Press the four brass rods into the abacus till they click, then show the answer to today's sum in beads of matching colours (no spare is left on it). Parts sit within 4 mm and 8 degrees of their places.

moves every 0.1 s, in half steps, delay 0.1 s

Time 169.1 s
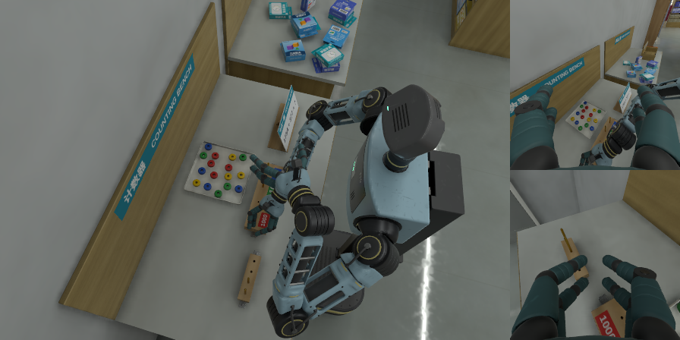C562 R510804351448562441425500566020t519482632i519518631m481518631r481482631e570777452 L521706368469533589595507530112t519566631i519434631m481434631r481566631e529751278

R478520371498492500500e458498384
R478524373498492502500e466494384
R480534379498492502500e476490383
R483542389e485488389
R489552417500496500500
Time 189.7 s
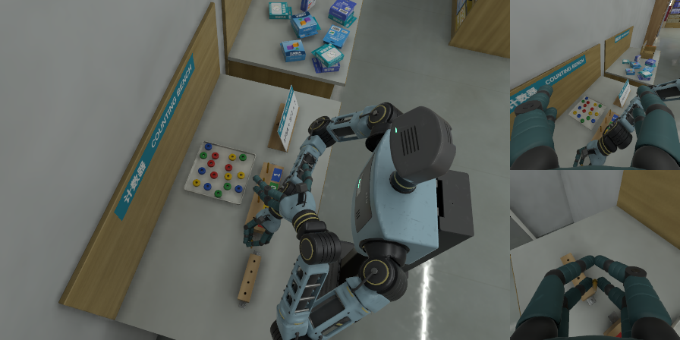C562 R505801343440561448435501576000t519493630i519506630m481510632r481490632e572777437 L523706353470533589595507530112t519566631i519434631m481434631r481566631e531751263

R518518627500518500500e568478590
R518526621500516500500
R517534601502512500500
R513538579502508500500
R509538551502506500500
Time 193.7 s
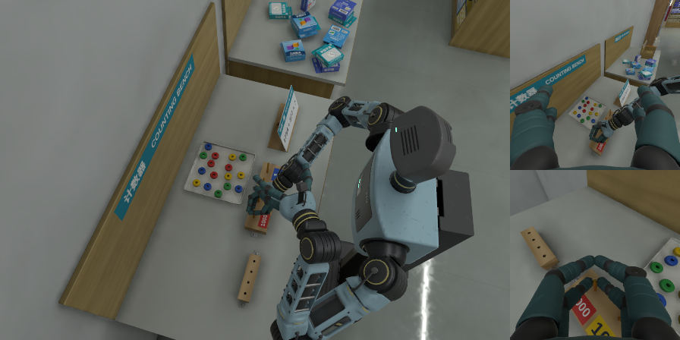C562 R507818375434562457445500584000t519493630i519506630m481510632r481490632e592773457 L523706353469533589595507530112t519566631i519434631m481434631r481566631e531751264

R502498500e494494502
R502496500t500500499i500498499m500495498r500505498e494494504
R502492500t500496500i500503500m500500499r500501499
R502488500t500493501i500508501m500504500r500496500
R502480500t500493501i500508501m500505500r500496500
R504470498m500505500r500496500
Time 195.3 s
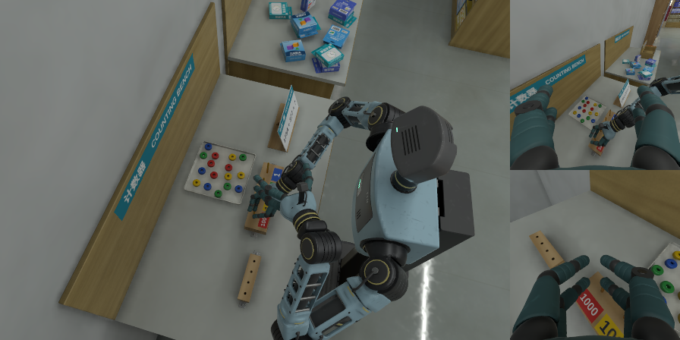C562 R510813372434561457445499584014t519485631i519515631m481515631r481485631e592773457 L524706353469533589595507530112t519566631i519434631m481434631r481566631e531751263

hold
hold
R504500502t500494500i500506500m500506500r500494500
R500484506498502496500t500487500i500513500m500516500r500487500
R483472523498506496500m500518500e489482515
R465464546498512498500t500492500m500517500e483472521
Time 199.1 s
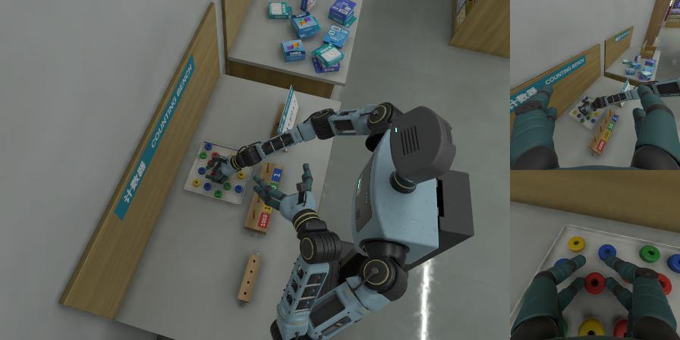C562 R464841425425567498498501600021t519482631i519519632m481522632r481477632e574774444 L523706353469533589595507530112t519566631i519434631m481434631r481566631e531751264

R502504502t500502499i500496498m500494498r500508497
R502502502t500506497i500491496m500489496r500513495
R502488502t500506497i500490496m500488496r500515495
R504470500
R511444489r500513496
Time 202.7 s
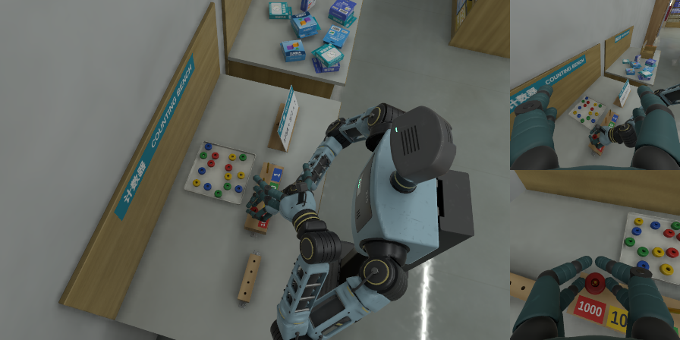C562 R506819376425567498498500600003t519489628i519508627m481522631r481479631e590784440 L523706353469533589595507530112t519566631i519434631m481434631r481566631e531751263

R502578500e530520472
R502558500e523514478
R502534502e515508485
Re508504493
hold
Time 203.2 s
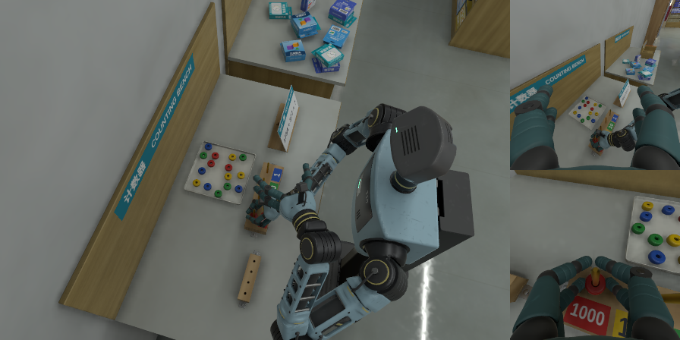C562 R506833376426567498498500600003t519489628i519508627m481522631r481479631e596787436 L523706353469533589595507530112t519566631i519434631m481434631r481566631e531751264

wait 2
R502500500
R502498500t500496501i500505501m500492497r500508497
R502496500t500488502i500514503m500500499r500499499
R502492500t500484503i500519504m500506500r500493500
R502478502t500487502i500516503m500506500r500493500
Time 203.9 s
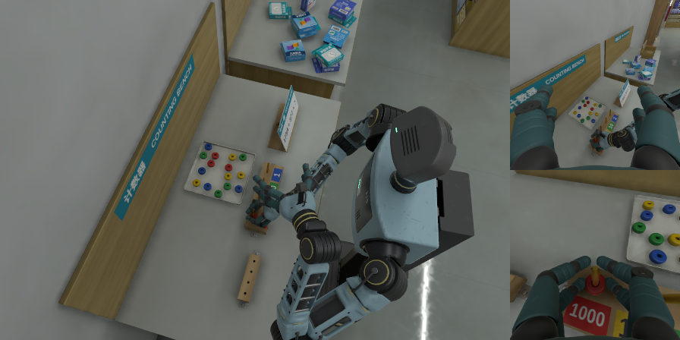C562 R506833376426567498498500600007t519487629i519510628m481522631r481479631e596788435 L523706353469533589595507530112t519566631i519434631m481434631r481566631e531751264

R502460502m500506500r500493500
R502434502i500505500m500503500r500497500
R502414502e487492513
R497396510500498500500e479486523
R490392525500492500500e476478538
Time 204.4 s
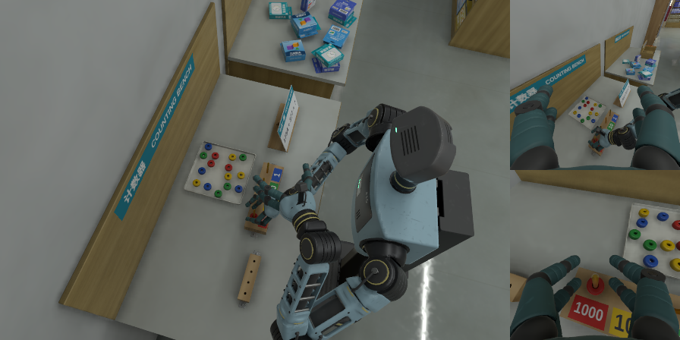C562 R507825376426567498498500600040t519472631i519528631m481529631r481471631e596787437 L523706353469533589595507530112t519566631i519434631m481434631r481566631e531751264

R478414556500484500500e482464561
R463444585500478500500e492450585
R455478607500472500500e500436598
R449502616500470500500e505428600
R448520618500466500500
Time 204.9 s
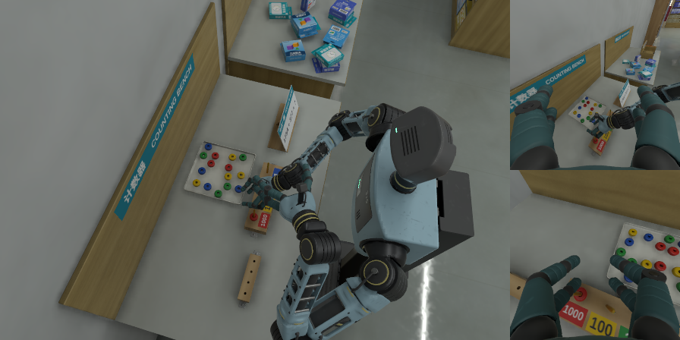C562 R502810385426567492489500599040t519472631i519528631m481528631r481471631e593780449 L523706353469533589595507530112t519566631i519434631m481434631r481566631e531751263

R450530618500464500500
R449540616500462500500
R451546613498462502500
R453552611498464502500
R453558609498468502500
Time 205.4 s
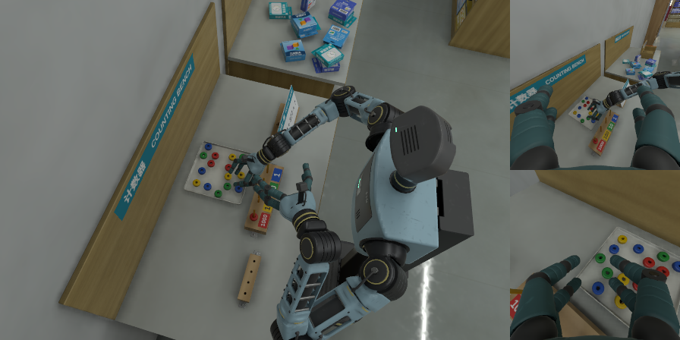C562 R492815408431568474464500593040t519472631i519528631m481529631r481471631e592765465 L523706354469533589595507530112t519566631i519434631m481434631r481566631e531751263

R455562605500472500500
R456566597500474502500
R465564574500478502500
R477560550500484502500
R490552527500490502500
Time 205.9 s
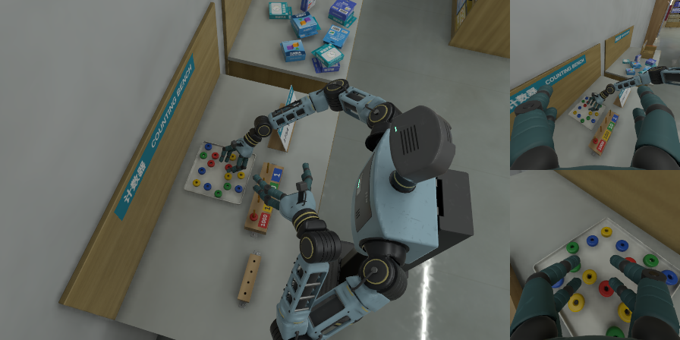C562 R482829430439567458444501583040t519472631i519528631m481529631r481471631e584761465 L523706354469533589595507530112t519566631i519434631m481434631r481566631e531751263

R499542512
R502528504
hold
R502504498
hold
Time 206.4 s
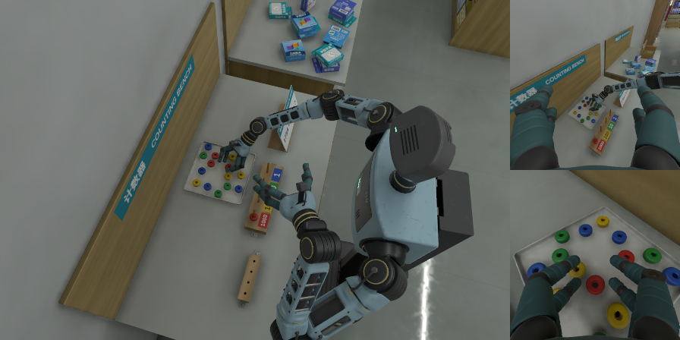C562 R480837434441567455440500580040t519472631i519528631m481529631r481471631e581766459 L523706354469533589595507530112t519566631i519434631m481434631r481566631e531751263

hold
hold
R502514500
R504528500
R504528500
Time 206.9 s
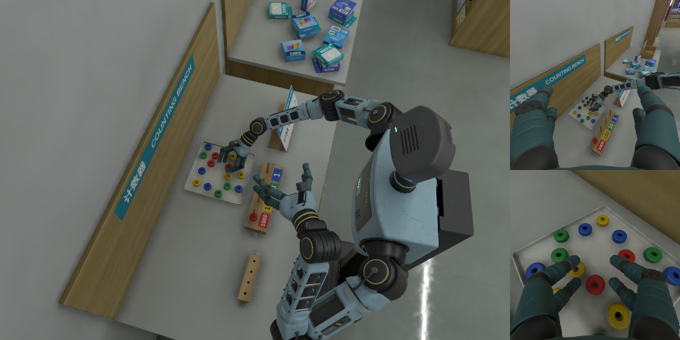C562 R480838434440567455440500580040t519472631i519528631m481529631r481471631e581766459 L523706354469533589595507530112t519566631i519434631m481434631r481566631e531751263

hold
hold
hold
hold
R502500498t500512500i500488500m500489500r500511500
hold
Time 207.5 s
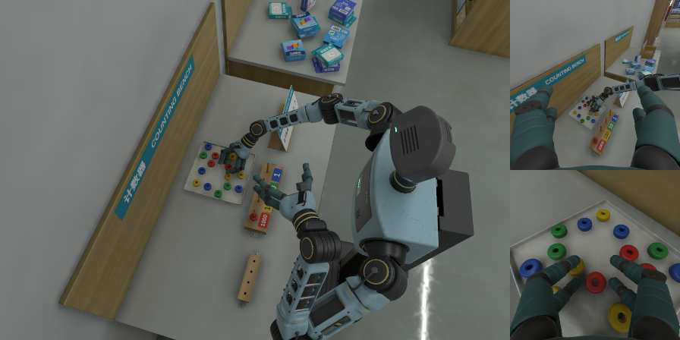C562 R480842434440567455440500580040t519472631i519528631m481528631r481472631e581768457 L523706354469533589595507530112t519566631i519434631m481434631r481566631e531751263

Rt500508500i500489500m500488500r500511500
R502502500t500504500i500495500m500501500r500499500
Rt500502499i500498499m500496499r500504499
R500500500t500506498i500494498m500490497r500509497
R502486500t500507497i500491496m500487496r500513496
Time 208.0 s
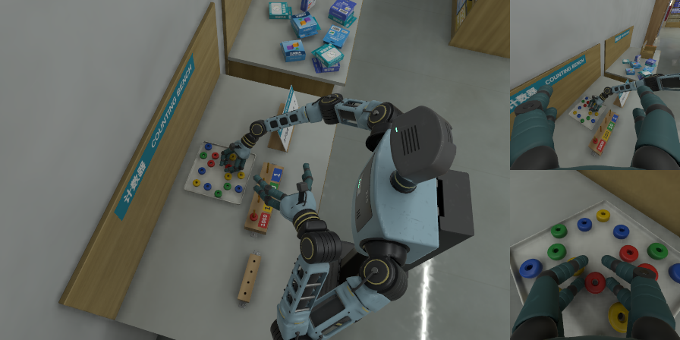C562 R480841434440567455440500580017t519484631i519517631m481523631r481477631e580768457 L523706354469533589595507530112t519566631i519434631m481434631r481566631e531751263

R502468498m500487496r500513496
R507444488500504500500i500495498
R514430471500508500500
R527422448500516500500
R537420425500522500500
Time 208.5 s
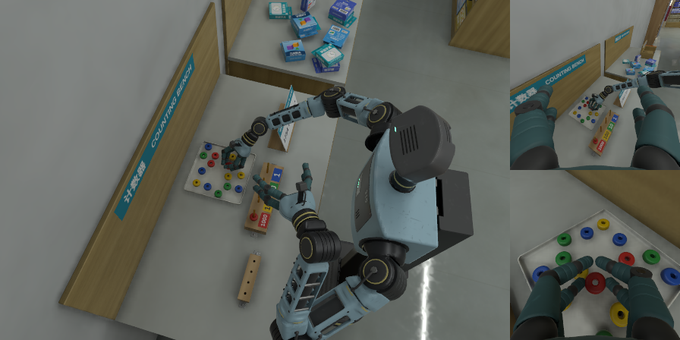C562 R481833432439567457442500582002t519490628i519508627m481522631r481478631e583764462 L523706354470533589595507530112t519566631i519434631m481434631r481566631e531751264

R546424407498526500500
R549428397496530500500
R549432395496534500500
R547436397498536502500e528548476
R547440397500538502500e516556463
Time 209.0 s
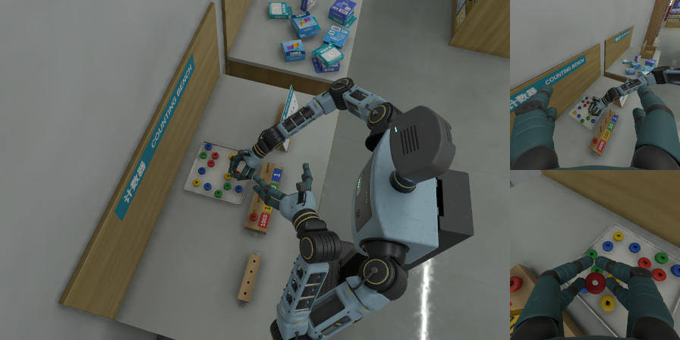C562 R490819413433568469459501591002t519490628i519508627m481522631r481478631e590760468 L523706354470533589595507530112t519566631i519434631m481434631r481566631e531751264

R547444397500538502500e505562452
R549450395500538502500e496570436
R549456393500536502500e487572425
R551466392500534502500e482570415
R549474397500528502500
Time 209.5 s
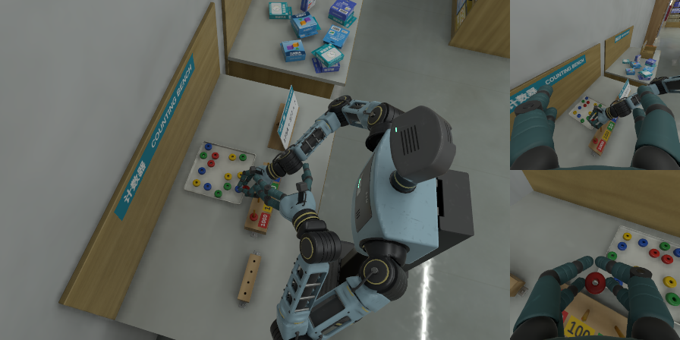C562 R499809393427567487483500599002t519490628i519508627m481522631r481478631e591772458 L523706354469533589595507530112t519566631i519434631m481434631r481566631e531751263

R544490411500522502500
R535504430500516500500
R525518452500510500500
R514524473500506500500
R509520487
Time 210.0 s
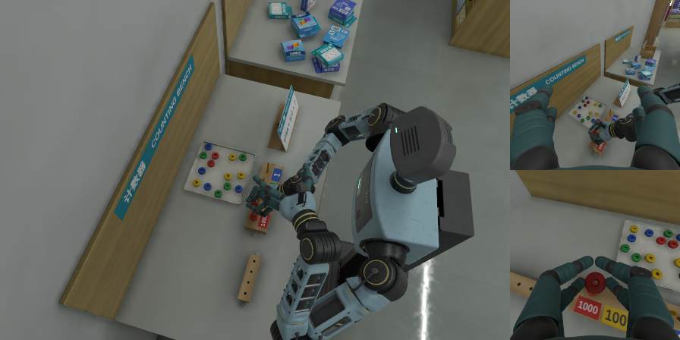C562 R507809377426567497497500600002t519490628i519508627m481522631r481478631e589783442 L523706353469533589595507530112t519566631i519434631m481434631r481566631e531751264

hold
hold
hold
R502500502
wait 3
R502500502
hold
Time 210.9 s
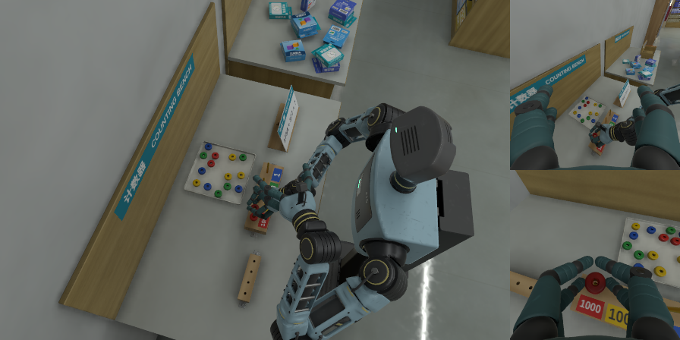C562 R507811376426567498497500600002t519490628i519508627m481522631r481478631e590784441 L523706353469533589595507530112t519566631i519434631m481434631r481566631e531751263

hold
R500506500
R498512500
R500522500
R502532500
R502546500e504502500
R502558500e506502498
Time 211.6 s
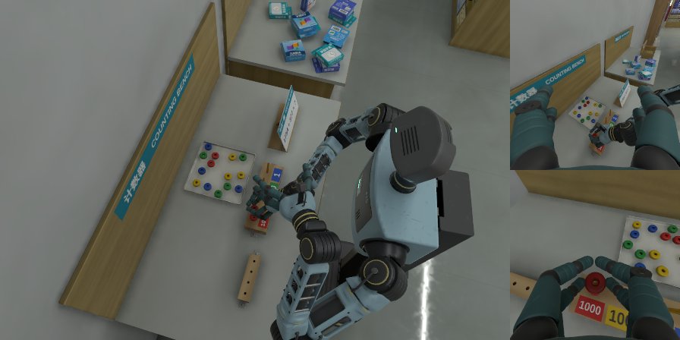C562 R507813376425567498497500600002t519490628i519508627m481522631r481478631e591784440 L523706353469533589595507530112t519566631i519434631m481434631r481566631e531751263

R502568500e506504496
R502572500e517510485
R502562502e523514480
R504546502e523514480
R502526502e515510487
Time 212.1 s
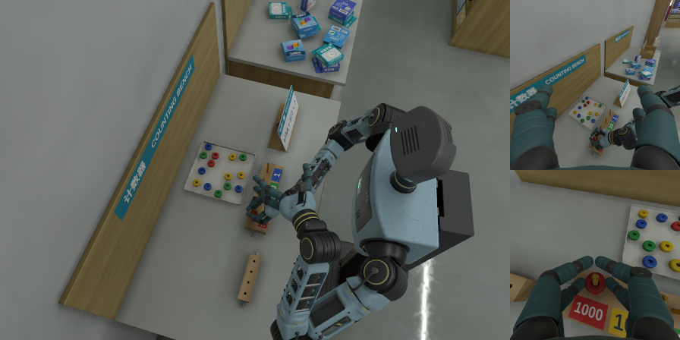C562 R507826376425567498498500600002t519490628i519508627m481522631r481478631e593786438 L523706353469533589595507530112t519566631i519434631m481434631r481566631e531751263

hold
hold
hold
R502500500i500501500
R502498500t500495501i500505502m500492498r500508498
R502496500t500487502i500514503m500500499r500500499
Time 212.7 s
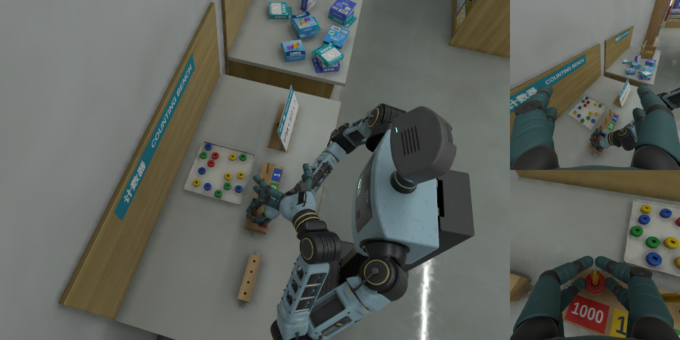C562 R507830376425567498497500600002t519490628i519508627m481522631r481478631e595787437 L523706353469533589595507530112t519566631i519434631m481434631r481566631e531751264

R502492502t500483503i500519504m500505500r500494500
R502478502t500486502i500516502m500506500r500493500
R502462502m500506500r500493500
R502438500i500505500m500503500r500497500
R500420504m500501500e485492511
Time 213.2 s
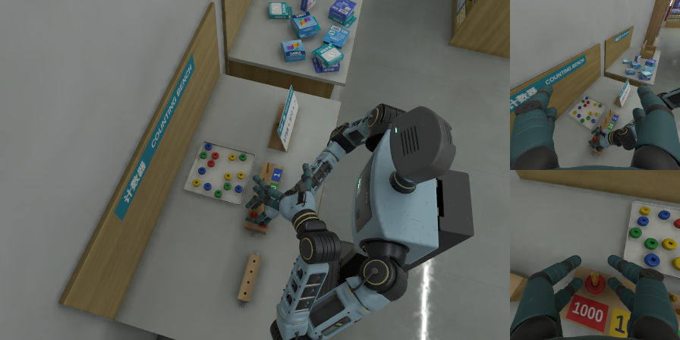C562 R507827376426567498497500600037t519473631i519526631m481528631r481472631e595787437 L523706353469533589595507530112t519566631i519434631m481434631r481566631e531751264

R493408516500496500500e478482528
R481410539500488498500
R464438566502480498500
R450474589502474496500
R443508602502470496500
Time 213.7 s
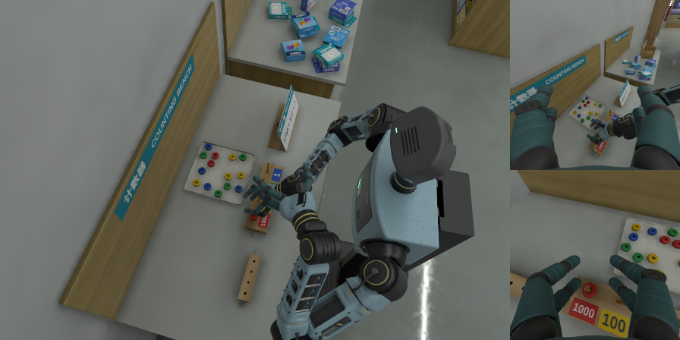C562 R504812381426567494492500600040t519472631i519528631m481529631r481471631e592783444 L523706353469533589595507530112t519566631i519434631m481434631r481566631e531751263

R441530606500466496500
R443542606500464496500e491432573
R445550604500464496500e482434561
R447556602500464496500
R446562598500466496500
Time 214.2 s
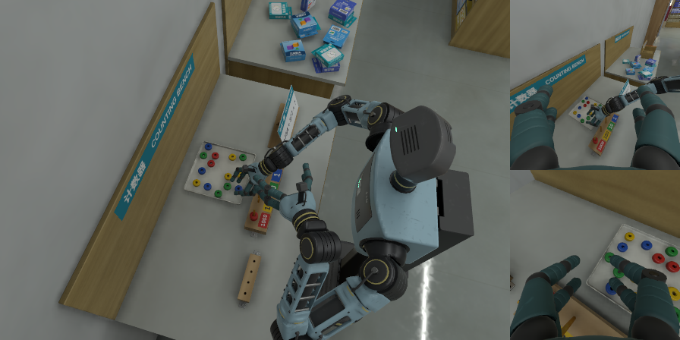C562 R492817401432570478469500595040t519472631i519528631m481529631r481471631e590770459 L523706354469533589595507530112t519566631i519434631m481434631r481566631e531751263

R448564594500468498500
R452566587502474498500
R461560573502480500500
R472552556502486500500
R484544533500490500500
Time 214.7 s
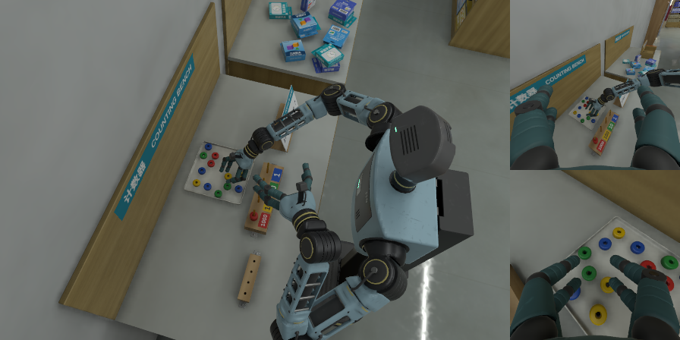C562 R483829418439572465451500587040t519472631i519528631m481529631r481471631e582762463 L523706354469533589595507530112t519566631i519434631m481434631r481566631e531751263

R493536516
R500524504
R502512500
hold
hold
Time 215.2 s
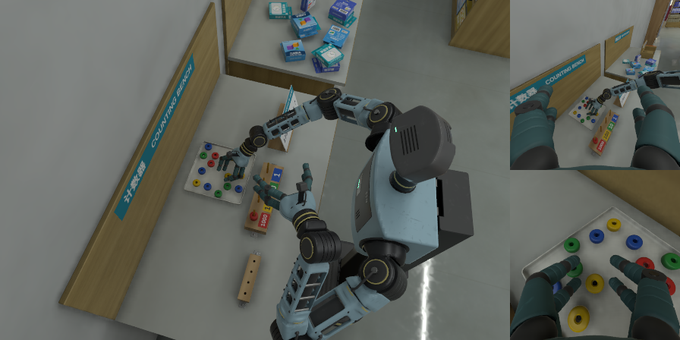C562 R480838423442572462446500584040t519472631i519528631m481529631r481471631e579764459 L523706354469533589595507530112t519566631i519434631m481434631r481566631e531751263

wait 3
R502498498
hold
hold
R502514498
R502526496
R502528496
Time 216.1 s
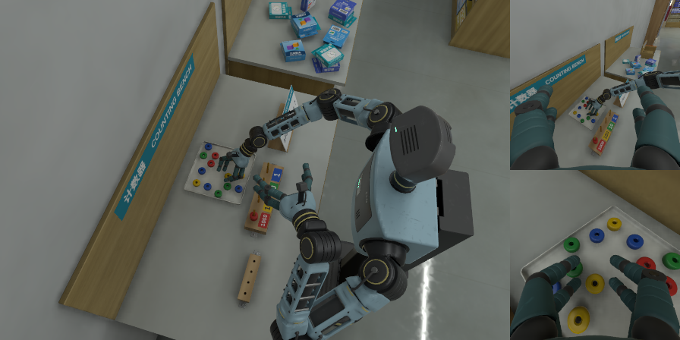C562 R479839423442572462446500584040t519472631i519528631m481529631r481471631e579765459 L523706354469533589595507530112t519566631i519434631m481434631r481566631e531751263

hold
hold
R504500500
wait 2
R502500500t500512500i500488500m500488500r500511500
hold
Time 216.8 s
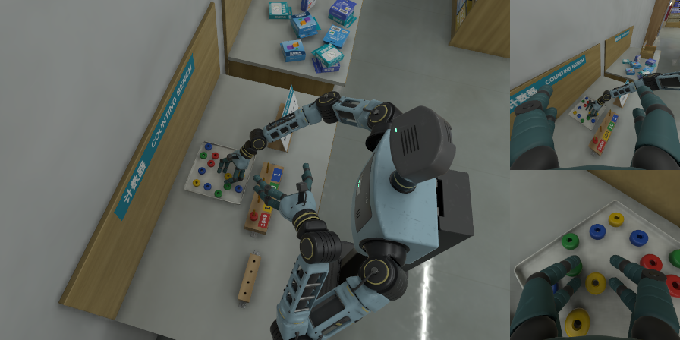C562 R480842423441572462446500584040t519472631i519528631m481529631r481471631e579766457 L523706353469533589595507530112t519566631i519434631m481434631r481566631e531751263

Rt500508500i500489500m500488500r500512500
R502502498t500504500i500495500m500499500r500499500
Rt500502499i500498499m500495498r500504498
R502500498t500505498i500494498m500490497r500509497
R502486498t500507497i500491496m500486496r500513496
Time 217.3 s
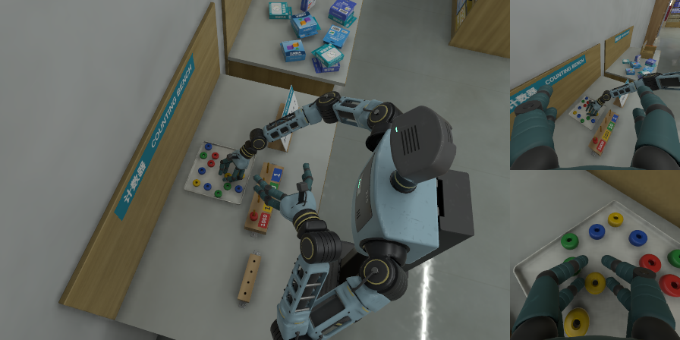C562 R479842423441572462446500584016t519484631i519516631m481523631r481477631e578766457 L523706354469533589595507530112t519566631i519434631m481434631r481566631e531751264

R504466496i500492497m500486496
R511440489500506500500i500495498
R525424478500514500500t500501500r500512496
R543416459500526500500
R558414444500534500500
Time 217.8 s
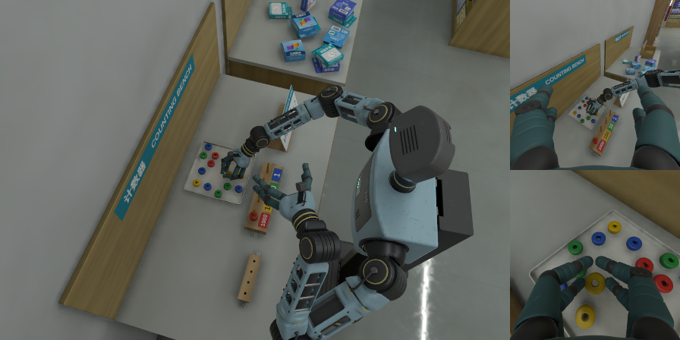C562 R481833421440572465449500586002t519490628i519508628m481522631r481478631e581763461 L523706354470533589595507530112t519566631i519434631m481434631r481566631e531751263

R568418435500542500500
R570422433500546502500e548524501
R572430431498548502500
R573436429498548502500
R577444425498546502500
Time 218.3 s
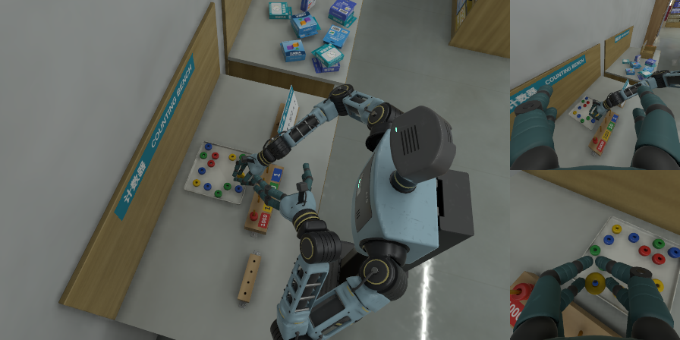C562 R495818409433572483476500597002t519490629i519508627m481522631r481478631e591765465 L523706354470533589595507530112t519566631i519434631m481434631r481566631e531751264

R577450425500544500500
R572464431500536500500e501548452
R562476442500528500500
R545496459500518500500
R530510472
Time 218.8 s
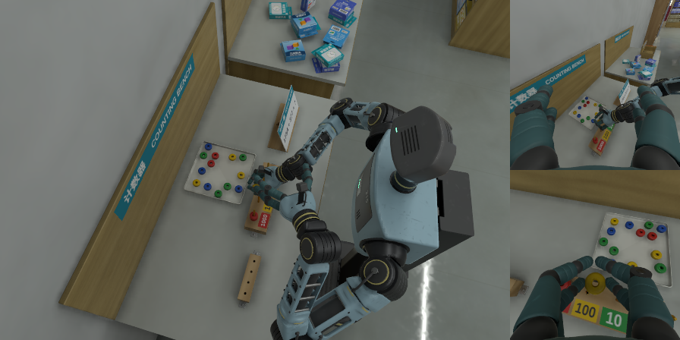C562 R509809396430572501502500600002t519490629i519508627m481522631r481478631e593774457 L523706353470533589595507530112t519566631i519434631m481434631r481566631e531751264

R517514485
R510508493500502500500
hold
hold
hold
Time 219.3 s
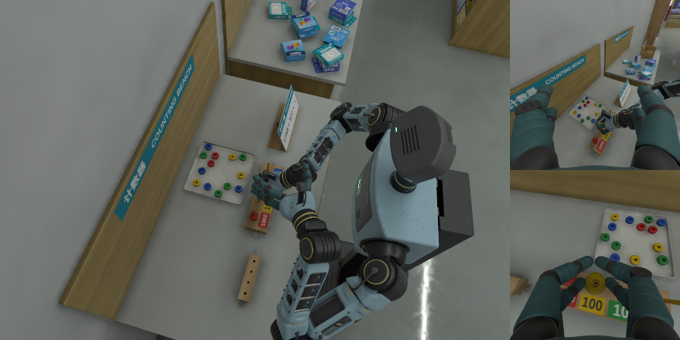C562 R511811393430571503505500600002t519490629i519508627m481522631r481478631e594777453 L523706353469533589595507530112t519566631i519434631m481434631r481566631e531751263

R502500500
hold
R502502502
R502502502
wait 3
R500504500
R500510500
R500522498
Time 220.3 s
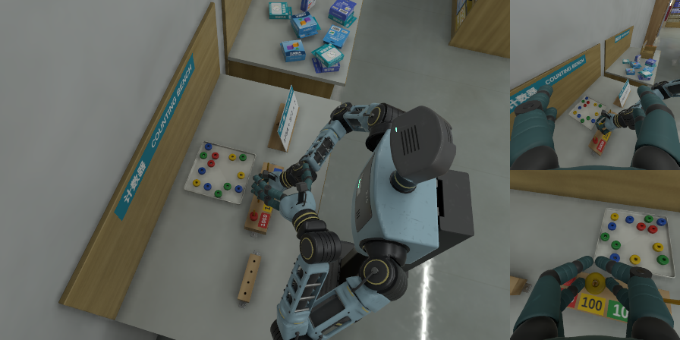C562 R511811393430572503505500600002t519490629i519508627m481522631r481478631e594777453 L523706353469533589595507530112t519566631i519434631m481434631r481566631e531751263

R502532498
R502550500
R502566500
R502582500e521520479
R504590500e526524472
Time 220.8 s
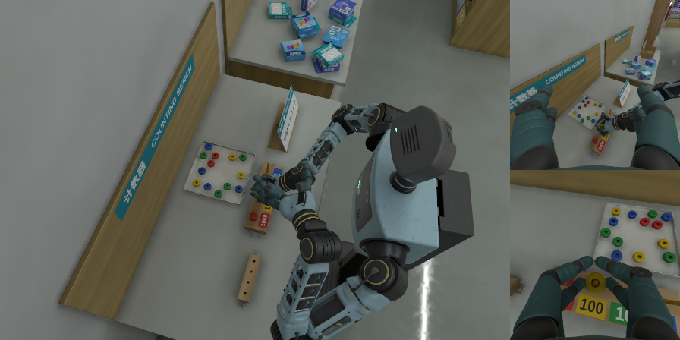C562 R511819393430572503505500600002t519490629i519508627m481522631r481478631e596779452 L523706353469533589595507530112t519566631i519434631m481434631r481566631e531751263

R504578500e524522472
R504558500e521518477
R504532500e513512485
hold
R502504500
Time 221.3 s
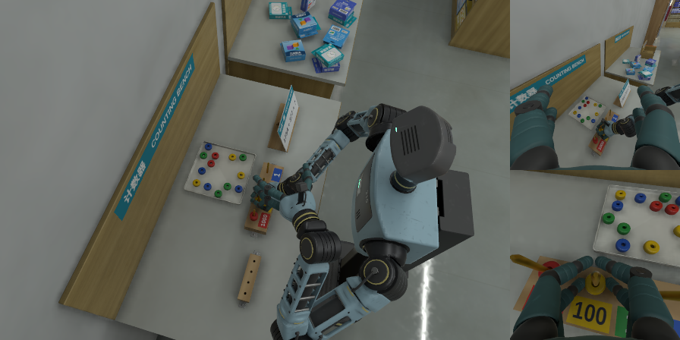C562 R511833393430572503505500600002t519490629i519508627m481522631r481478631e601783447 L523706353469533589595507530112t519566631i519434631m481434631r481566631e531751263

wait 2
R502502500i500501500
R502500500t500495501i500505502m500492498r500508498
R502498500t500488502i500514503m500500499r500500499
R502492500t500483502i500519503m500506500r500494500
R502478500t500486501i500516502m500507500r500493500
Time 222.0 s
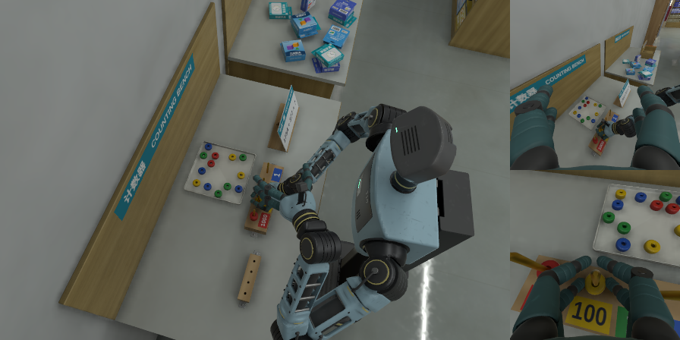C562 R511834393430571503505500600011t519486630i519512629m481522631r481478631e601783447 L523706353469533589595507530112t519566631i519434631m481434631r481566631e531751264

R502458500m500506500
R502434500500500500500m500503500r500497500
R498418502m500501500e485486515
R481416513500498500500
R460430527500496500500
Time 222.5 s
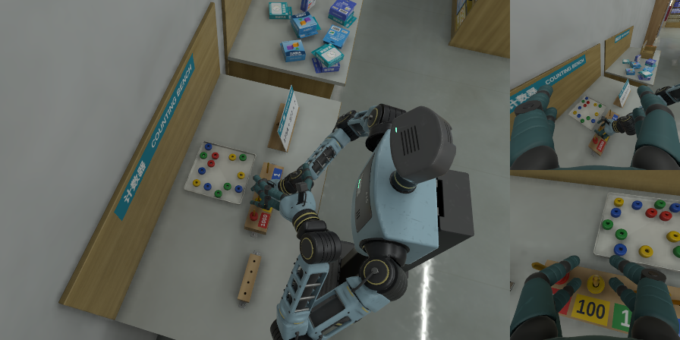C562 R511827393430572503505500600040t519472631i519527631m481529631r481472631e600782448 L523706353469533589595507530112t519566631i519434631m481434631r481566631e531751264

R433468543500494500500
R413504554500490500500
R404536560500488500500e457480513
R402552561500486500500e454482507
R406562560500488500500e452484501
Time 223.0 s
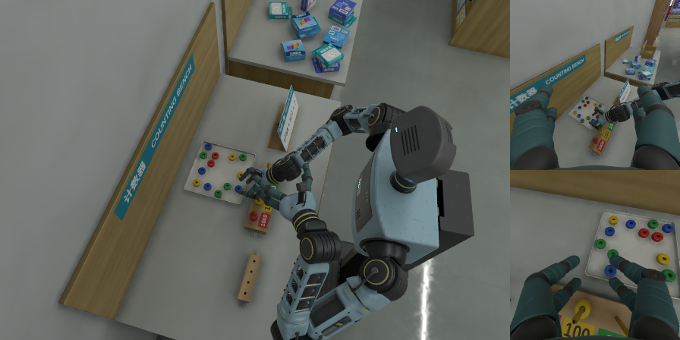C562 R498819401431572500500500600040t519472631i519528631m481529631r481471631e593778452 L523706353469533589595507530112t519566631i519434631m481434631r481566631e531751263

R413566556500488500500
R431564547500490500500
R448558535
R469550522500496502500
R485542511
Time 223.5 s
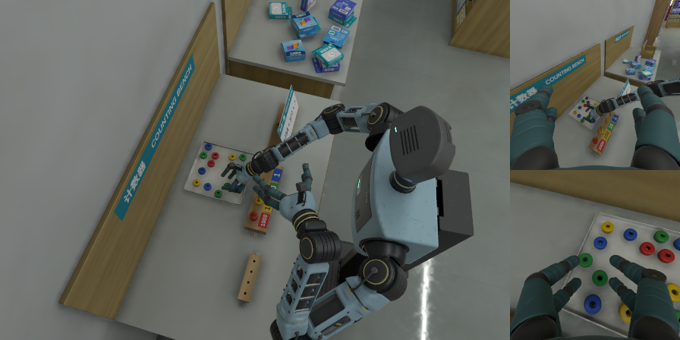C562 R482831410431572495493500600040t519472631i519528631m481529631r481471631e584776451 L523706354469533589595507530112t519566631i519434631m481434631r481566631e531751263

R496528504
R502514500500498500500
hold
hold
hold
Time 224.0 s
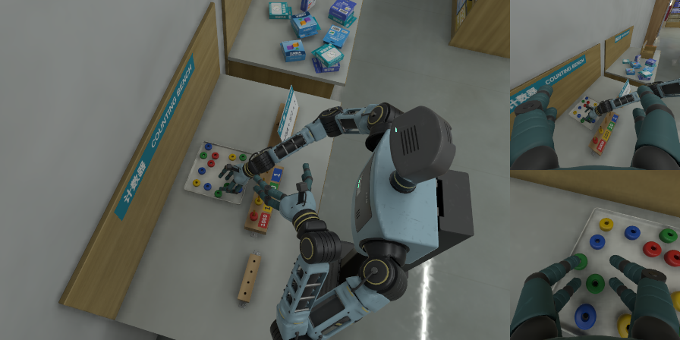C562 R479838413431572494491500600040t519472631i519528631m481529631r481471631e583777449 L523706353469533589595507530112t519566631i519434631m481434631r481566631e531751263

R502516500
R502530500
R502530500
hold
hold
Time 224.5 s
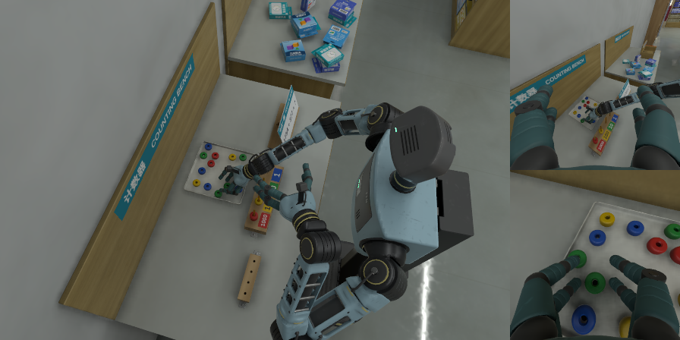C562 R479842413431572493491500600040t519472631i519528631m481529631r481471631e583778447 L523706353469533589595507530112t519566631i519434631m481434631r481566631e531751264

hold
R502502500t500505500i500495500m500494500r500505500
Rt500511500i500488500m500488500r500511500
Rt500511500r500511500
Rt500502500i500499500m500497500r500502500
R502504500t500501499i500496498m500494498r500505498
